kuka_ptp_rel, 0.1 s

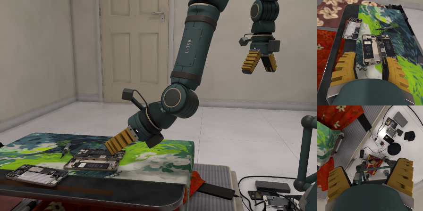R joints -42 82 -30 101 53 16 -19, 464 20 586, 0 0 -100, 0 -100 0, 87. L joints 22 101 -44 72 10 -48 -151, 507 523 432, 64 50 -59, 62 -79 0, 56. Torso joints 8. Camera -87 811 671, 80 -56 -22, -57 -82 0

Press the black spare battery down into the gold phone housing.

L: PTP_REL {A1 -0.16, A2 0.06, A3 -0.02, A4 0.33, A5 0.10, A6 -0.32, A7 -0.08}
L: GRIP(87.2)
